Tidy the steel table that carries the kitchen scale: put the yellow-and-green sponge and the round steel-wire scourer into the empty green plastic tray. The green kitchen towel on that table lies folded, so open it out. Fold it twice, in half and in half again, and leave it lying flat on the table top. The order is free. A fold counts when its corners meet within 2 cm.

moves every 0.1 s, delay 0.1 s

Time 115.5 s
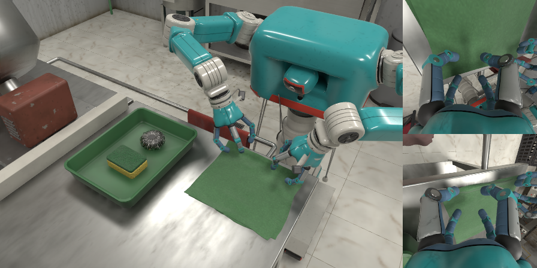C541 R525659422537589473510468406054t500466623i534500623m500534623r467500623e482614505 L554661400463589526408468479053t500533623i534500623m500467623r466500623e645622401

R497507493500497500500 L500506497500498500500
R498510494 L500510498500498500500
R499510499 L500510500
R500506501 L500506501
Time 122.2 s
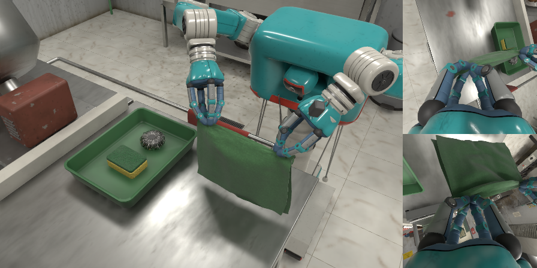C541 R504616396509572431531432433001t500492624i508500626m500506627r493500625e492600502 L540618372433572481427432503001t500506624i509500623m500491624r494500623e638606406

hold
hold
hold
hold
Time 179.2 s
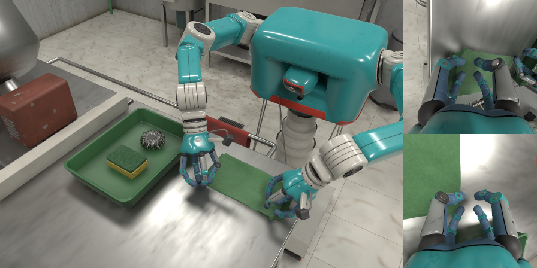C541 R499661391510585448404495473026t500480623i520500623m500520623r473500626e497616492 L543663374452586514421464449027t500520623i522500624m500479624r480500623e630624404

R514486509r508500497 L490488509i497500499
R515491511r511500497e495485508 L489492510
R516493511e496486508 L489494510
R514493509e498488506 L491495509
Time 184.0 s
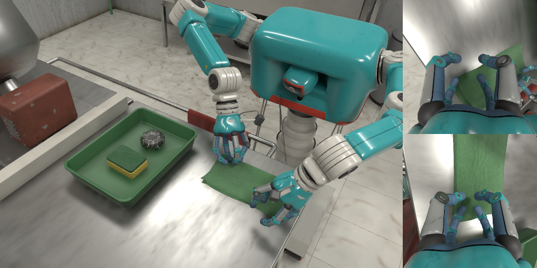C541 R520663411510585448404495473026t500480623i520500623m500520623r481500623e491599504 L536660367448585507416448516060t500529623i529500623m500456624r471500623e620624408

Rr491500502 L496498505491513500500m500513499
L496498504491513500500m500514500
L496498504492511500500m500511500
L496498504493510500500
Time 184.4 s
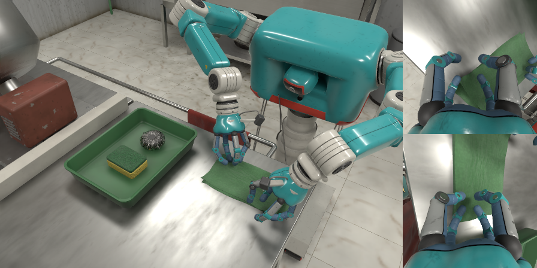C541 R521663410510585448404495473026t500480623i520500623m500520623r480500623e491599504 L534660368449586505421451537050t500530623i529500623m500466624r470500623e618624409

L498498503496506500500
hold
hold
Rr492500503
L501498501
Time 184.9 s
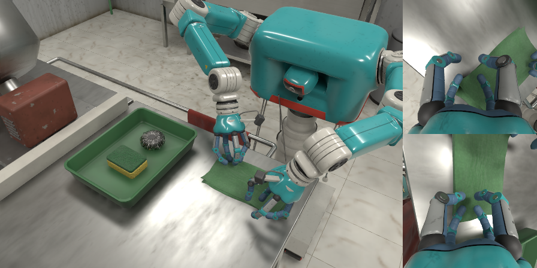C541 R521663410510585448404495473026t500480623i520500623m500520623r480500623e491599504 L533660369450586505424453545046t500530623i529500623m500470623r470500623e618624409

L504499503
L508500506
L509503507
L506505506
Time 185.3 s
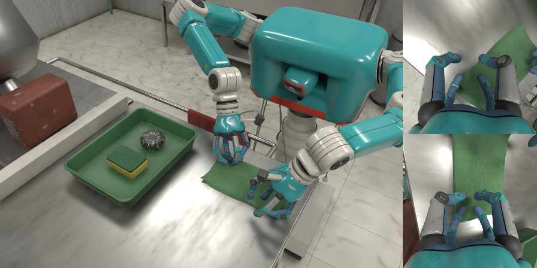C541 R521663410510585448404495473026t500480623i520500623m500520623r480500623e491599504 L535660371450586505424453545046t500530623i529500623m500470623r470500623e621624408

R500501501 L503509503
L502509501
L501506500
hold
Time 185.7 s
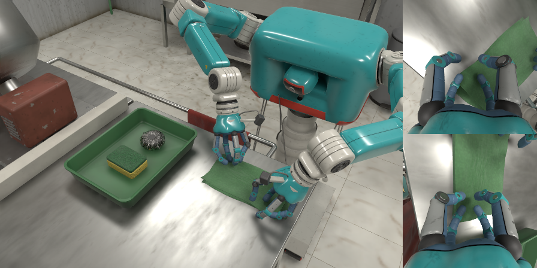C541 R521663411510585448404495473026t500480623i520500623m500520623r480500623e491599504 L537664372450586505424453545044t500530623i529500623m500472623r470500623e626625406

hold
Lm500496501
Lm500495501
L502501500
L504501498m500494501
L506501496
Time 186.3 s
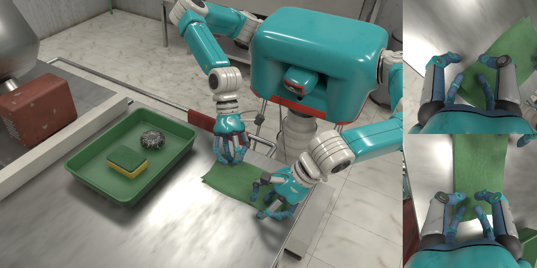C541 R521663411510585448404495473026t500480623i520500623m500520623r480500623e491599504 L537664371450586505424453545043t500530623i529500623m500473622r470500623e626626406

L506501496m500493502
L505501498m500492502
Rr493500502 Lm500491502
hold
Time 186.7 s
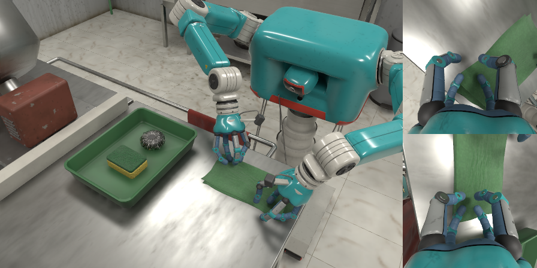C541 R521663411510585448404495473026t500480623i520500623m500520623r480500623e491599504 L539664370450586505424453545043t500530623i529500623m500473622r470500623e627626405

Lm500490503
L501500499t500504500i504500500m500486502r496500500
L501495499t500512500i512500500m500475501r488500500
L501490500t500520500i520500500m500463499r480500500
L502486501499502500500t500521500i522500500m500458495r478500500
L503485502498504499500m500464493
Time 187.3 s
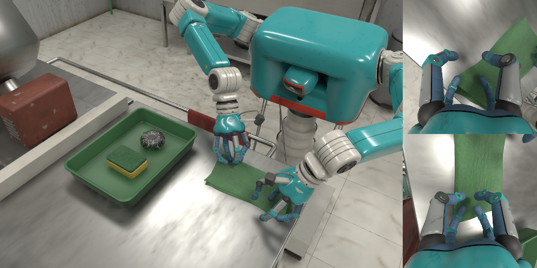C541 R521663411510585448404495473026t500480623i520500623m500520623r481500623e491599504 L539662370450586505424453545068t500540624i539500624m500459624r461500624e627625405

L504489505497507499500m500477493
L503493509497509499500m500505501
Rr492500502 L504496509496510499500m500516504
L504496508496511499500m500517505
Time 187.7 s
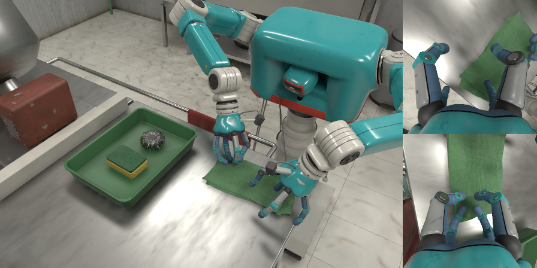C541 R521663411510585448404495473026t500480623i520500623m500520623r481500623e491599504 L540658372452587506428456554113t500554623i554500624m500428618r445500624e628622405

L505497508496511499500
L505497508496510498500
Rr492500503 L505498509496510498500
L504497509496511499500
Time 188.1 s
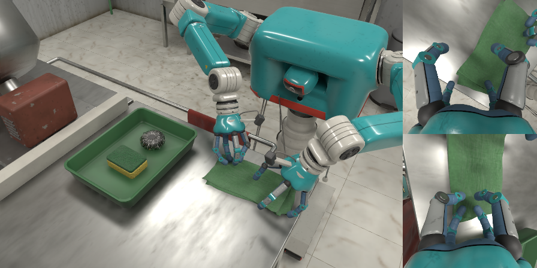C541 R521663410510585448404495473026t500480623i520500623m500520623r480500623e491599504 L542657375454589508436461567098t500555623i555500624m500444623r445500624e630622405

L505497508497511499500m500501500
L505497508497510498500e503494500
L505497508496510499500
L504497508496510499500
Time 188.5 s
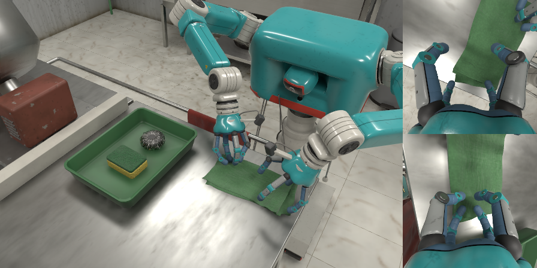C541 R521663410510585448404495473026t500480623i520500623m500520623r480500623e491599504 L544657379458590510447466578097t500555623i555500624m500445623r445500624e631620404

Rr492500503 L504497507497509499500
L503498506498507499500
L502498504
hold
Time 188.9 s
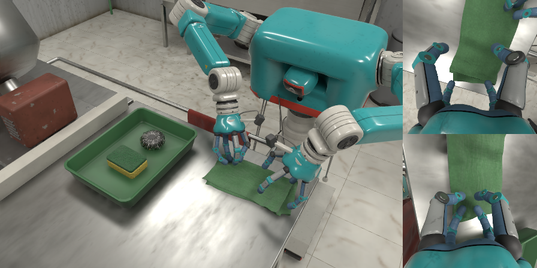C541 R521663411510585448404495473026t500480623i520500623m500520623r480500623e491599504 L546656382460591511458471586097t500555623i555500624m500445623r445500623e632619404

hold
L501503501501496500500t500496500i497500500m500504500r503500500
L501507501503492499500i496500500m500505500r504500500
L502509501505490499500t500496500m500505500
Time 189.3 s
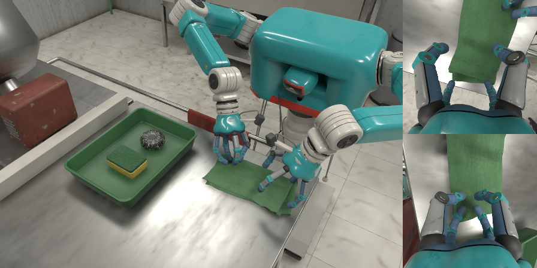C541 R521663411510585448404495473026t500480623i520500623m500520623r480500623e491599504 L546656382460591511456470585095t500554623i554500624m500445623r445500623e633620404

Rr493500502 L501508501505490499500t500499500i501500500m500501500r499500500
L501508501503493499500t500496500i491500500m500510500r509500500
L500508501501497500500t500500499i498500500m500501500r502500500
L500508501t500496500i491500500m500510500r509500500
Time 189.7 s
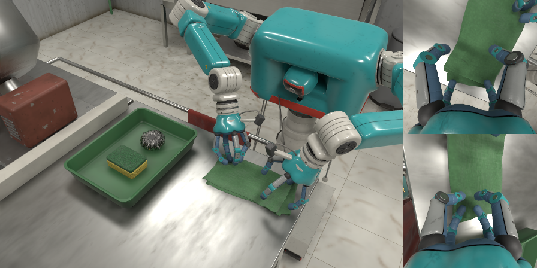C541 R521663411510585448404495473026t500480623i520500623m500520623r480500623e491599504 L546661382460591512445466577087t500550623i551500624m500450623r449500624e634621403

L501507500t500501500i502500500m500497500r498500500
L501504500
Lm500493500
Lm500493500
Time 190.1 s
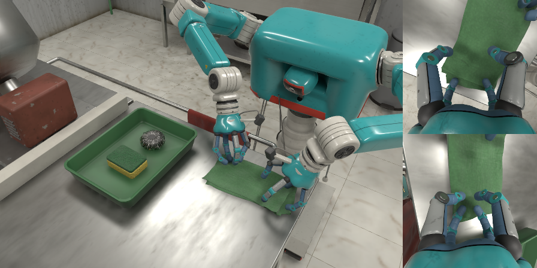C541 R521663411510585448404495473026t500480623i520500623m500520623r480500623e491599504 L546663382460591511445466576080t500549623i548500624m500456623r452500624e635623403

Lm500492500
L500501500m500491501
L500497500500499500500m500490501
L501493500499498500500m500490500r498500499
L502495498499497500500r499500500
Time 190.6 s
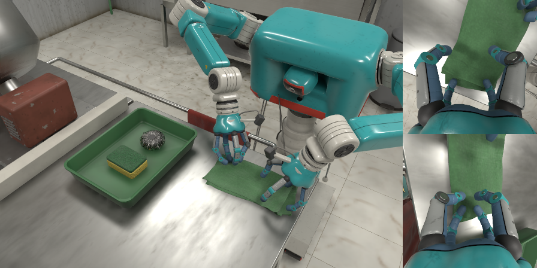C541 R521663411510585448404495473026t500480623i520500623m500520623r481500623e491599504 L546662382460591510444467576086t500550623i549500624m500450624r451500624e635622403

L502498497499496500500
L502501498499497500500m500502500r501500500
Rr492500502 L501503499m500504500r501500500
L501504500m500505500
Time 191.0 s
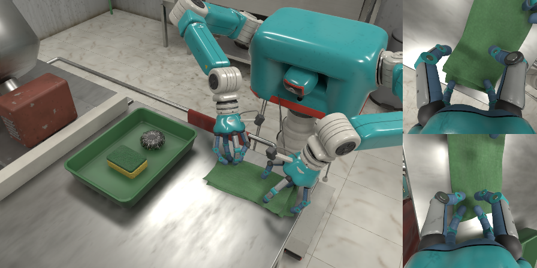C541 R521663411510585448404495473026t500480623i520500623m500520623r480500623e491599504 L547662381460591507441468574089t500550623i549500624m500447623r450500623e636622403

L500503501
L500503501500500500500
hold
hold
Lm500499501
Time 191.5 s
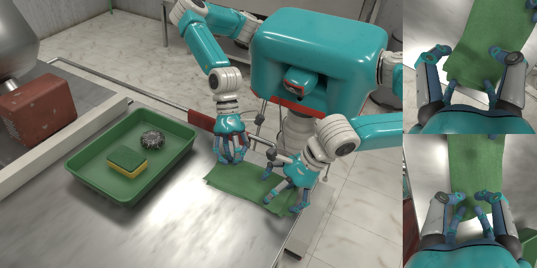C541 R521663411510585448404495473026t500480623i520500623m500520623r480500623e491599504 L547663381460591506440468574084t500550623i549500624m500452623r451500623e636622403

L500501502500501500500t500509500i509500500m500489501r490500500
L500501503500503500500t500513500i516500499m500479500r481500499
L500501504500504500500t500513500m500476499r479500498
L500502504501504500500t500509499i509500499m500477497r481500497
L500504503501504500500t500505500m500479496r486500497
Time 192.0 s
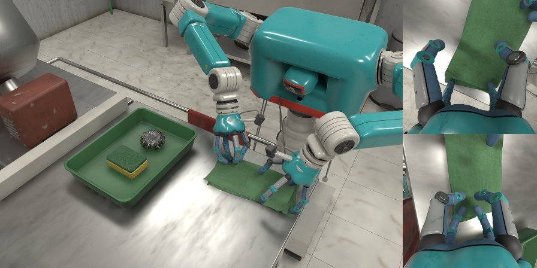C541 R521663411510585448404495473026t500480623i520500623m500520623r480500623e491599504 L547662383460591507443469576108t500563623i563500623m500441625r435500623e636622403

Rr493500502 L501505502501504500500m500482495
L501505502501503500500t500500501m500485495r496500499
L501505503501503500500t500499500r499500499
L501504503501504500500m500490496r500500499
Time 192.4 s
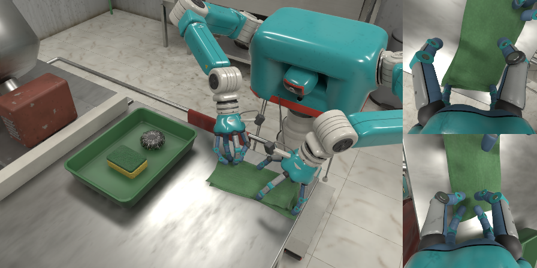C541 R521663411510585448404495473026t500480623i520500623m500520623r480500623e491599504 L546662384460591509447469579121t500566624i565500623m500431623r428500622e635622403

L501503503501504500500m500492496r501500499
Rr493500503 L501503502m500494497r501500500
Lm500496498r501500501
L501502501501501501500m500498499r501500501
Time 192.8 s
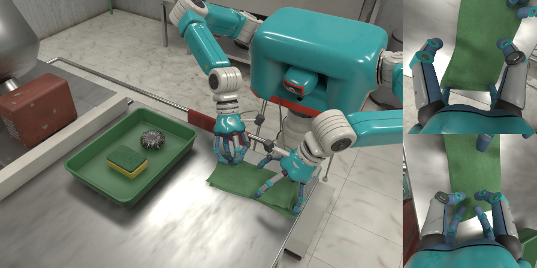C541 R521663411510585448404495473026t500480623i520500623m500520623r480500623e491599504 L546662385461591510450470581124t500565623i565500623m500428621r431500622e635622403

Lm500500499r502500501
Lm500501500r502500501
Lm500502500r503500501
Lm500503501
L501500500m500504501r503500500
L501495500m500504501r503500500
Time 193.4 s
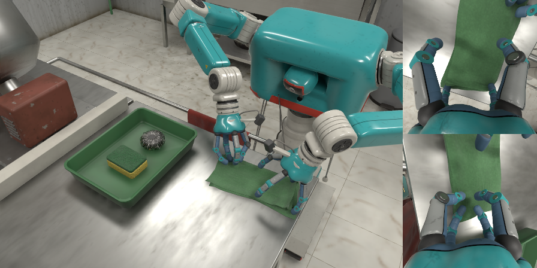C541 R521663411510585448404495473026t500480623i520500623m500520623r480500623e491599504 L546662385461591511451469582122t500565623i565500623m500430621r433500623e635622403

L504491498m500504501r503500500
L508489495m500503501r501500500
L510488494r499500500
L509486495
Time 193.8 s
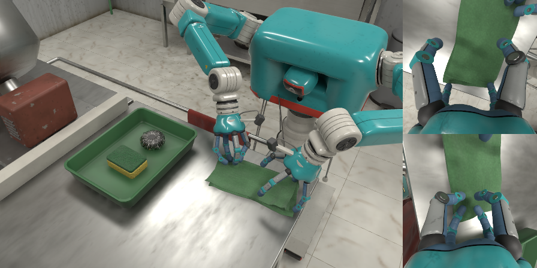C541 R521663411510585448404495473026t500480623i520500623m500520623r480500623e491599504 L548659384460591511451469581118t500565623i565500623m500434622r436500623e637621403

Rr493500502 L506482497
L503478500
L500481501
hold
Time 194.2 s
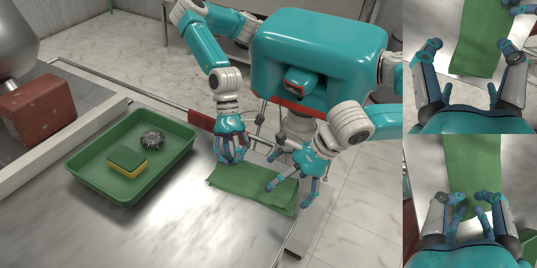C541 R521663411510585448404495473026t500480623i520500623m500520623r480500623e491599504 L551652382460591511451469581116t500565623i565500623m500435623r435500623e638618403

L500497501
hold
hold
R500490500 L491501505504500499500
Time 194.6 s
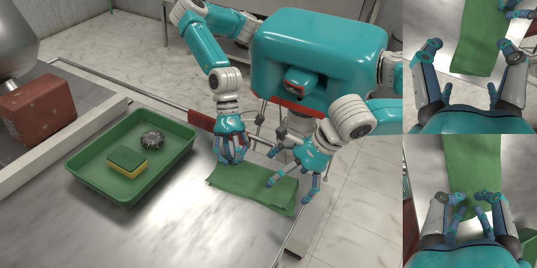C541 R521663411510585448404495473026t500480623i520500623m500520623r480500623e491599504 L551650383460591511451469581116t500565623i565500623m500435623r435500623e637617404

R499481498 L482503511508500498500
R493480489499497500500r498500500 L475505515510500498500
R487485480499494501500r504500498e502511490 L476505515511500498500
R483493472500492502500r505500498e507518483 L480510512508500498500
